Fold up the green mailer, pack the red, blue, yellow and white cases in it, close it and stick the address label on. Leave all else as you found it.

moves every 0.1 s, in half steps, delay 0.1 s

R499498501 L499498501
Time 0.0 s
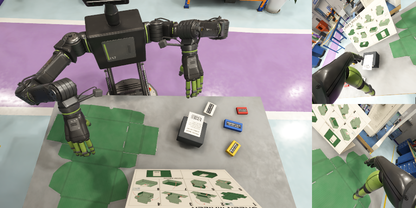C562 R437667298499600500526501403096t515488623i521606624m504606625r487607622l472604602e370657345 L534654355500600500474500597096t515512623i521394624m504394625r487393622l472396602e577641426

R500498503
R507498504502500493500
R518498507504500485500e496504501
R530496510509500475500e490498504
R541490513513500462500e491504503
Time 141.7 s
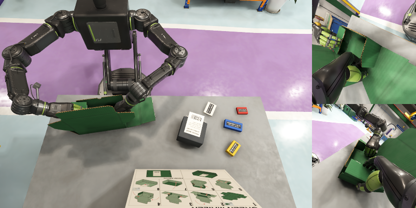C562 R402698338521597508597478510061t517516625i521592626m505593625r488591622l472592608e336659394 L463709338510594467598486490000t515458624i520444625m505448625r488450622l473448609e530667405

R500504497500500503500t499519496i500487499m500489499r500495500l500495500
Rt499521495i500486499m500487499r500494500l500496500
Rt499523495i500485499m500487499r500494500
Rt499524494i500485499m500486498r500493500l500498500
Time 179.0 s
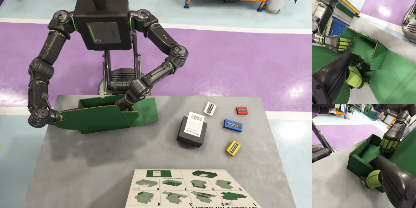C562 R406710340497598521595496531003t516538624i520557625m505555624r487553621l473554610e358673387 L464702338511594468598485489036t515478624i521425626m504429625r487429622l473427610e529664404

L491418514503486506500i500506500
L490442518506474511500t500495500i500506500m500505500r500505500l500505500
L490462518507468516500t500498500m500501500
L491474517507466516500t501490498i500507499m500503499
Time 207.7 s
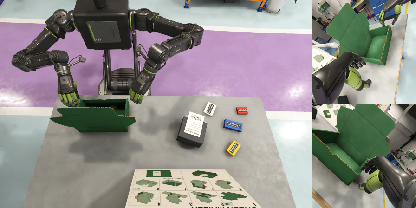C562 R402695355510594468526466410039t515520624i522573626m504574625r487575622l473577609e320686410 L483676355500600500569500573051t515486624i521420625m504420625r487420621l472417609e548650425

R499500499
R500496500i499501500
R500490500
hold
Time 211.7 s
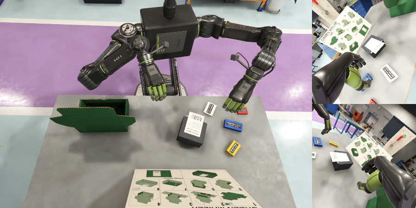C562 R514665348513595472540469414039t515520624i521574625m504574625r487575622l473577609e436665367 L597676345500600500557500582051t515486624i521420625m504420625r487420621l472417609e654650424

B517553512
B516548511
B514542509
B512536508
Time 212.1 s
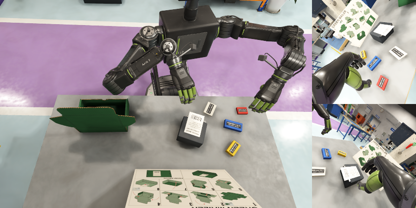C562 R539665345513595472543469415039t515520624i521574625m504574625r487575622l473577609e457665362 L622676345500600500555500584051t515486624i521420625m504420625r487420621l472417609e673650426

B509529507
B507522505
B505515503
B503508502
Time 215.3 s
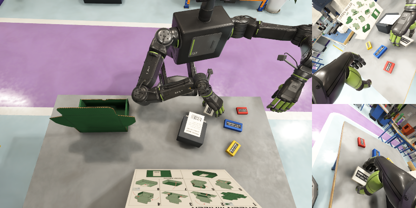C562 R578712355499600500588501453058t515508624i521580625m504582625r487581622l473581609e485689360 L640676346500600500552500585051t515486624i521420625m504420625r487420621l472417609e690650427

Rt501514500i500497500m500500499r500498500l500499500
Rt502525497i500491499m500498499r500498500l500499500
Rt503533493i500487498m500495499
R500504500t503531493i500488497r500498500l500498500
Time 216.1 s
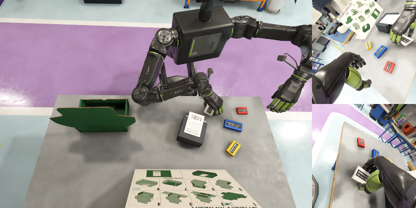C562 R578707355499600500588501453044t515517624i520576625m504576625r487576622l473574609e486685358 L640676345500600500552500585051t515486624i521420625m504420625r487420621l472417609e690650427

R497460503t501525494i500485497m501493498
Rt500523495i500486497m501494499r500496499
Rt500522496i500487498
Rt500521496m500495499
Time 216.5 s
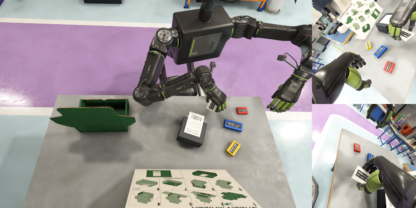C562 R578700355499600500588501453044t516517624i521576625m504576625r488576622l473574609e487683357 L640676345500600500552500585051t515486624i521420625m504420625r487420621l472417609e690650427

R476490498500504500500t499521496i500488498
R435476493500514500500t499521496e439482518
R404464490499520499500t499520496e415472530
R395462490499520499500i500489498r500497499e406472541
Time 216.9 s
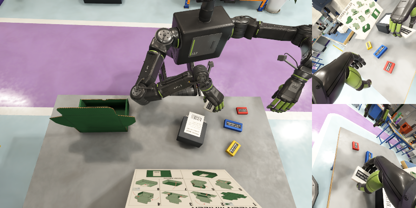C562 R569697354500600500585500447045t515516624i521576625m504576625r487576622l473574609e476679360 L641676345500600500552500585051t515486624i521420625m504420625r487420621l472417609e690650427

R397464492500518500500
R398462490501520501500
R398464490501520501500t500521496i500488498
R398462490500520500500
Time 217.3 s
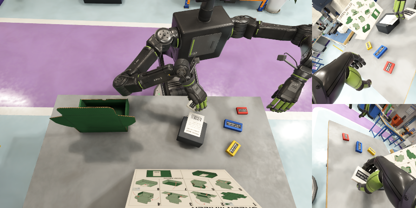C562 R546689351500600500576500435045t515516624i521576625m504576625r487576621l473574609e456673373 L640676345500600500552500585051t515486624i521420625m504420625r487420621l472417609e690650427

R398462490500520500500
R398462490501520501500
R398462490501520501500
R400462489499520501500
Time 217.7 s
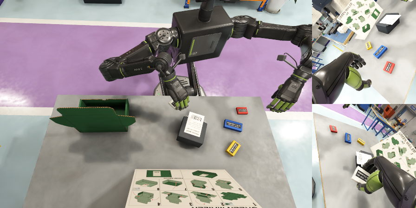C562 R526682349500600500566500425045t515516624i521576625m504576625r487576621l473574609e444667386 L640676345500600500552500585051t515486624i521420625m504420625r487420621l472417609e690650427

R400466489499520501500
R398470490500520500500
R397482492501520501500e473460596
R395498490500520503500e483460595
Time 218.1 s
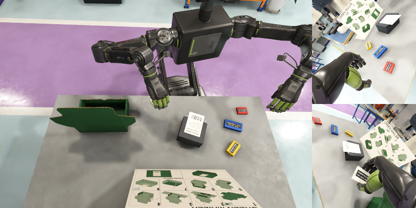C562 R504675346501600500554500416045t515516624i521576625m504576625r487576621l473574609e435658407 L640676345500600500553500585051t515486624i521420625m504420625r487420621l472417609e690650427

R396508487499522501500e489468592
R396512487499522501500
R394514489501520501500
R394514489500520500500
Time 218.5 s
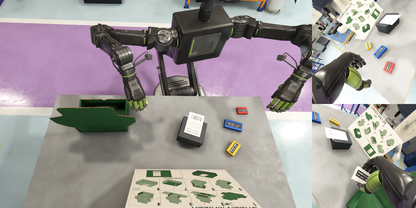C562 R480676344500600500539500408045t515516624i521576625m504576625r487576621l473574609e432651427 L640676346500600500552500585051t515486624i521420625m504420625r487420621l472417609e690650427

R397514489499522501500
R397514489500522503500
R396514487501522501500
R396514487500522500500
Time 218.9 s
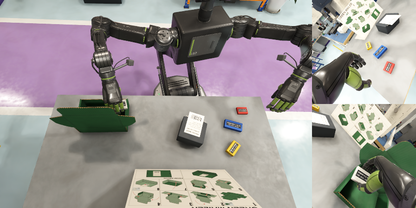C562 R457680341500600500524500403045t515516624i521576625m504576625r487576621l473574609e433648436 L640676346500600500552500585051t515486624i521420625m504420625r487420621l472417609e690650427

R397514489499520501500
R397516489499520501500
R414534489499518501500
R442564492501512501500
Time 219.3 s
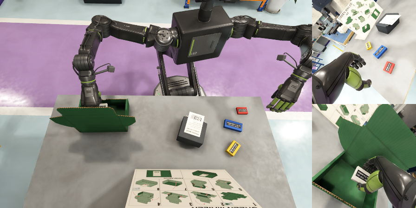C562 R431685338500600500507500400045t515516624i521576625m504576625r487576621l473574609e433648436 L640676346500600500552500585051t515486624i521420625m504420625r487420621l472417609e690650427

R468586495501508501500
R489598497499504501500
R501590499
R504570501
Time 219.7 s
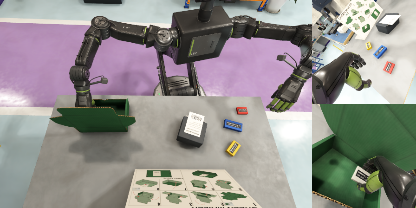C562 R424702337500600500502500400045t515516624i521576625m504576625r487576621l473574609e433649436 L640676345500600500553500585051t515486624i521420625m504420625r487420621l472417609e690650427

R503544500t499511498i500494499m500497499r500499500
R503518500t500499500i500499500m500499500r500499500
Rt500498500i500503500m500502500r500502500l500502500
Rt501496500i500504500m500504500r500504500l500505500
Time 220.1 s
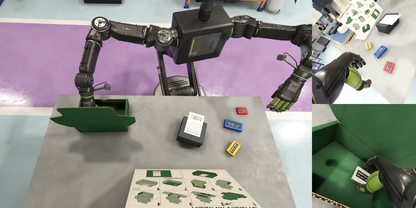C562 R425711338500600500502500400046t514515624i521576625m504577625r487577622l473574609e432650435 L640676346500600500552500585051t515486624i521420625m504420625r487420621l472417609e690650427

Rt501490500i500510500m500510500r500509500l500513500
Rt501490500i500508500m500509500r500509500l500510500
Rt501489500m500505500r500505500
Rt501489500m500501500l500502500
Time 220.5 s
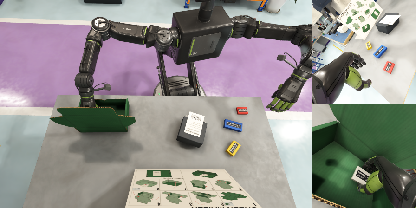C562 R425712337500600500502500400057t514513624i521585626m504585625r487585622l473585609e432650435 L640676346500600500552500585051t515486624i521420625m504420625r487420621l472417609e690650427

Rt501488501
Rt501488501i500499500l500502500
R501492504t502488500
R501462504t502488500
R501430501t500498500
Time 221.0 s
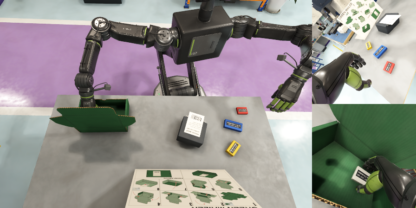C562 R425711338500600501502501400067t515504625i521586626m504586625r487586622l473588609e432650435 L640676346500600500552500585051t515486624i521420625m504420625r487420621l472417609e690650427

R503418503t499505500
R503418503t499507500e500502503
R503422500
R501440499t500503500
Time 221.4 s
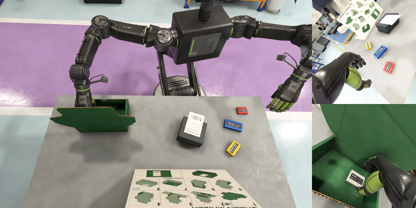C562 R425693338500600500502500400065t515505624i521586626m504586625r487586622l473588609e433649436 L640676346500600500553500585051t515486624i521420625m504420625r487420621l472417609e690650427

R501472501
hold
hold
hold
hold
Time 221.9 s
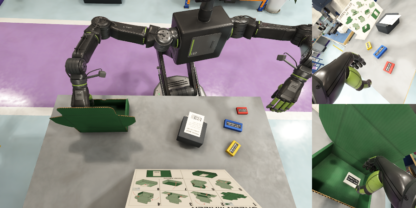C562 R424688338500600500502500400063t515507624i521586626m504586625r487586622l473588609e433649435 L640676346500600500552500585051t515486624i521420625m504420625r487420621l472417609e690650427

hold
R504496499
hold
R506498500
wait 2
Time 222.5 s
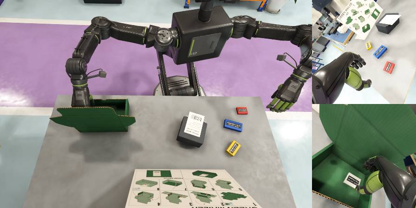C562 R425688337500600500502500400063t515507624i521586626m504586625r487586622l473588609e433649435 L640676345500600500553500585051t515486624i521420625m504420625r487420621l472417609e690650427

R494480542500494500500
R488462585500490500500
R496454602500488500500
R513460596500486500500
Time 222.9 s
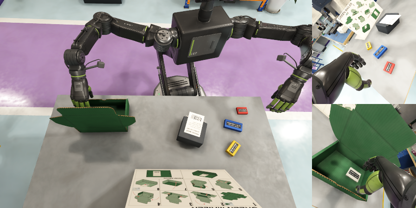C562 R423683349500600500507500400063t515507625i521586626m504586625r487586622l473588609e434648443 L640676345500600500553500585051t515486624i521420625m504420625r487420621l472417609e690650427

R550470569500486500500
R584480538503486500500
R603490511503486500500
R608498496501488499500
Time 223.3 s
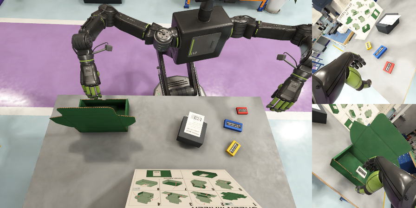C562 R439677362499600500518500402063t515507625i521586626m504586625r487586622l473588609e438647457 L640676346500600500552500585051t515486624i521420625m504420625r487420621l472417609e690650427

R610502490501488499500
R610502490501488499500
R609500489500488500500
R609500489499490499500
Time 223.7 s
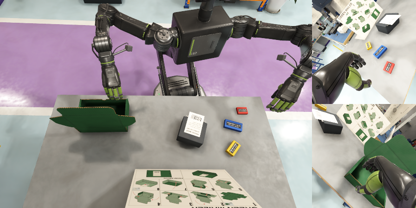C562 R460678360499600500526500403063t515507625i521586626m504586625r487586622l473588609e437645455 L640676346500600500552500585051t515486624i521420625m504420625r487420621l472417609e690650427

R609500489500490497500
R609500492500488497500
R609500492500488500500e485504422
R606500489500488500500e484514404
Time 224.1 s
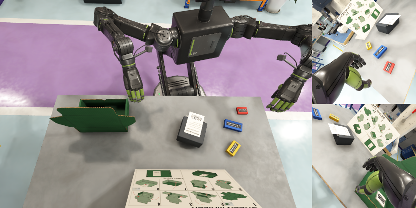C562 R486678358499600500535500406063t515507625i521586626m504586625r487586622l473588609e434643440 L640676346500600500552500585051t515486624i521420625m504420625r487420621l472417609e690650427

R601498486500490497500e489526388
R594496484500490497500e498552366
R581494483500490500500
R565490481501494499500
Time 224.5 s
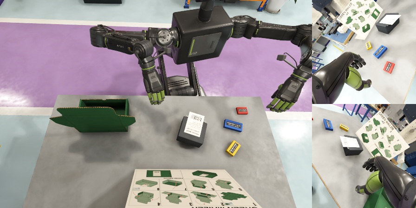C562 R505677355499600500541500409063t515507625i521586626m504586625r487586622l473588609e433650420 L640676346500600500552500585051t515486624i521420625m504420625r487420621l472417609e690650427

R555488480500496497500e554590358
R558486477499494499500e561544388
R575480468500490500500e575522385
R588472459500488500500e586502388
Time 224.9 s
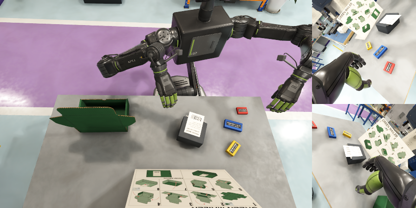C562 R521674348500600500546500411063t515507625i521586626m504586625r487586622l473588609e448669382 L640676345500600500553500585051t515486624i521420625m504420625r487420621l472417609e690650427

R591468453500488500500e586486405
R591468450500488500500e580470425
R590468452500488500500e579464437
R587466452499488499500
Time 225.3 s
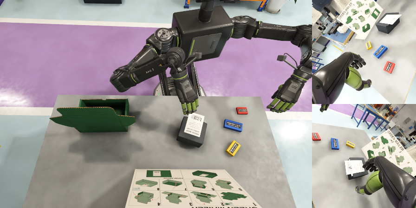C562 R541668337499600501554501416063t515507625i521586626m504586625r487586622l473588609e466664364 L640676345500600500552500585051t515486624i521420625m504420625r487420621l472417609e690650427

R588468450499490499500
R590472449499490499500
R588482447499488499500
R590494446499488499500
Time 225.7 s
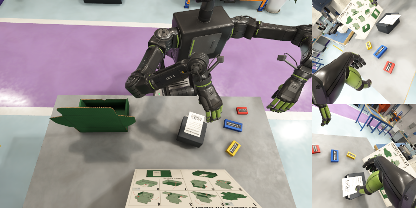C562 R558662327499600501560501420063t515507625i521586626m504586625r487586622l473588609e481660356 L640676345500600500552500585051t515486624i521420625m504420625r487420621l472417609e690650427

R587510446499488499500
R584526446497488497500
R580540447497488497500
R577550447499488499500
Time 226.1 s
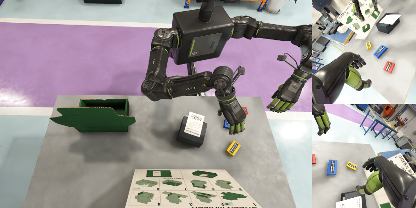C562 R580667314499600500568501427063t515507625i521586626m504586625r487586622l473588609e503659351 L640676345500600500552500585051t515486624i521420625m504420625r487420621l472417609e690650427

R574556447499490499500
R570560451499490496500
R559572457499492496500
R546586464499494499500
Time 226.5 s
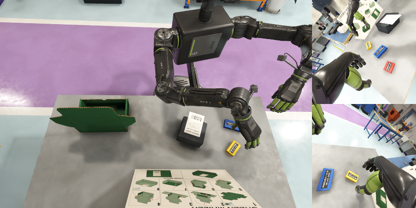C562 R595678304499600501573501432063t515507625i521586626m504586625r487586622l473588609e514662350 L641676345500600500552500585051t515486624i521420625m504420625r487420621l472417609e690650427

R529598475e517546506
R512594486e499546504
R500558494
R496518499
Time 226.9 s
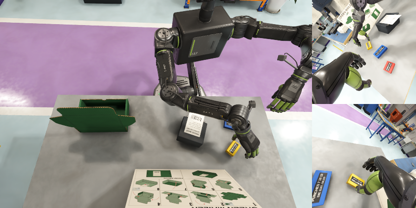C562 R601698300499600500574501433063t515507625i521586626m504586625r487586622l473588609e519671351 L640676345500600500552500585051t515486624i521420625m504420625r487420621l472417609e690650427

R497500500
hold
R496506501t500505500i500496500m500495500r500496500l500495500
R486538505500500497500
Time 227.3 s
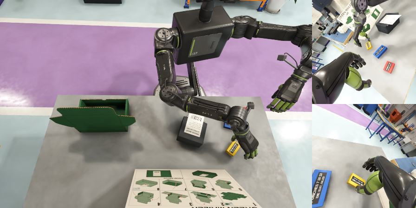C562 R601699299499600500574500433063t515508625i521585626m504586625r487586622l473588609e519671351 L640676345500600500553500585051t515486624i521420625m504420625r487420621l472417609e690650427

R479564507t500503500i500499500m500499500
R483562505t500512499i500494500m500497500
R494542503t500506500i500497500m500498500
R499520501t500513498i500492499m500495499
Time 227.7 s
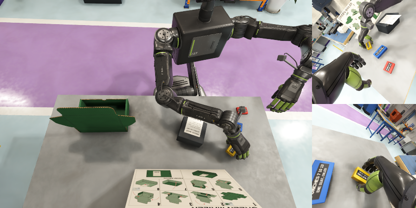C562 R598711300501600500574500433048t516517624i521580626m504581625r487583622l473583609e514679352 L640676345500600500553500585051t515486624i521420625m504420625r487420621l472417609e690650427

R499504501t499494500i500502500m500501500
Rt499492500i500504500
Rt500501501i500496500m500494501r500493500l500493500
Rt500503501i500491500m500488500r500488500l500488500
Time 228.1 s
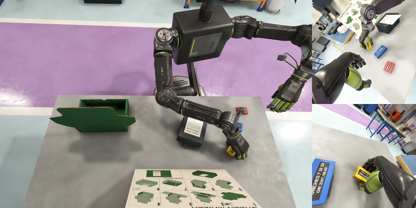C562 R598712300501600500574500433049t515516624i521580625m504581625r487582622l473583609e514680352 L640676345500600500552500585051t515486624i521420625m504420625r487420621l472417609e690650427

Ri500493500r500489500
Rt500505500i500495500r500495500l500496500
Rt500501500i500499500m500500499r500494500l499495500
Rt501513498i500494499m500498499
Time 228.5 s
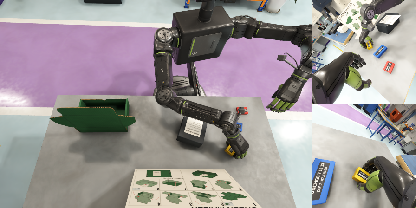C562 R598712301500600500574500433038t515518625i521571625m504571625r487571622l473572609e514680352 L640676345500600500552500585051t515486624i521420625m504420625r487420621l472417609e690650427

Rt502524494i500490497m500495498r501497499l500497500
Rt502531491i499487496m500493498r501496499
R499498501t502529491
R499488501i499484496m501491498l500498500
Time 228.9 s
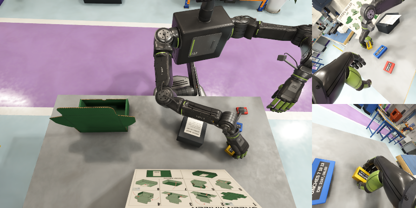C562 R598712300500600500574500433034t516521624i521570625m504570625r488569622l473568609e514680352 L640676345500600500553500585051t515486624i521420625m504420625r487420621l472417609e690650427

R499470501t501528492
R499434501t500527492
R497418503t499527492i500484496r500495499
R497444503t499525493i500485497m500492498r500496499
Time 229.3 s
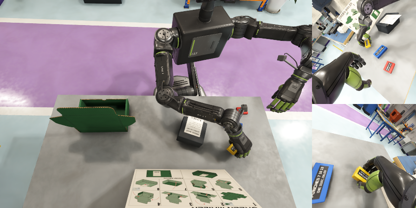C562 R598703300501600500574500433034t517521624i520571625m504570625r488569622l472567609e515677352 L640676345500600500553500585051t515486624i521420625m504420625r487420621l472417609e690650427

R499480501t498523494i500487497m500493498
Rt498521495
Rt497519495i500489497m500494498l501499500
Rt497518496i500490498
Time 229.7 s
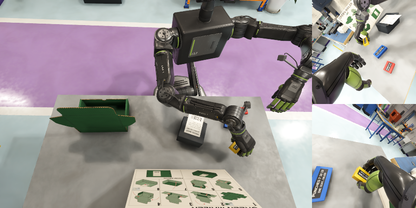C562 R598699300500600500574500433034t516520624i521570625m504569625r487568622l472567609e516673351 L640676345500600500552500585051t515486624i521420625m504420625r487420621l472417609e690650427

Rt498517496i500491498r501497499
R494498503t498519496i500490498
Rt499522495
R494496503i500489497l500499500
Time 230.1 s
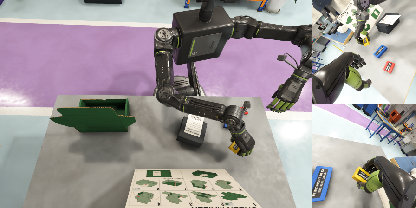C562 R597699300500600500574500433035t516520624i521570625m504569625r488569622l473567609e515674351 L640676345500600500553500585051t515486624i521420625m504420625r487420621l472417609e690650427

Rr500497499
hold
R499498501
R494478506500504500500
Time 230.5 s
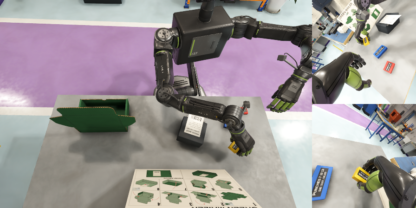C562 R597699301500600500574500433035t516520624i521570625m504569625r487569622l473567610e515674351 L640676345500600500553500585051t515486624i521420625m504420625r487420621l472417609e690650427

R483436517500510500500
R469406528500516500500e477450494
R454406539500520500500
R441422549500520500500
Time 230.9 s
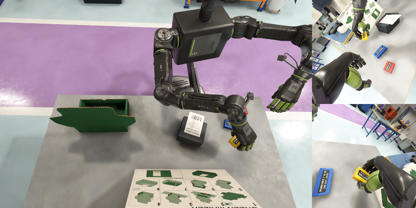C562 R593685305500600500568499427035t516520624i521570625m504569625r487569622l473567610e512668350 L640676345500600500553500585051t515486624i521420625m504420625r487420621l472417609e690650427

R428442558500518500500
R420456564503518500500
R416462565503518500500t498523494m501494498
R416462565501518501500
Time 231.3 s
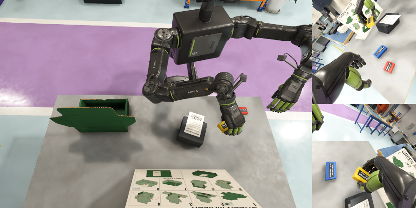C562 R575672319501600499555499416035t515520624i521569625m504569625r487569622l473567610e496663352 L640676345500600500553500585051t515486624i521420625m504420625r487420621l472417609e690650427

R417464567501516501500e439482515
R414472564501516501500m500493498e420468524
R407482560501518501500t499524494e405458537
R402496554503518500500e405472545
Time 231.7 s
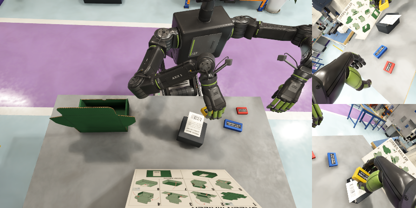C562 R559666331501600499545498411034t515520624i522569625m504569625r487569622l473567610e484659355 L640676345500600500552500585051t515486624i521420625m504420625r487420621l472417609e690650427

R399508548503518500500t499523494
R399514542501518501500
R399518542501518501500
R399518542503518500500
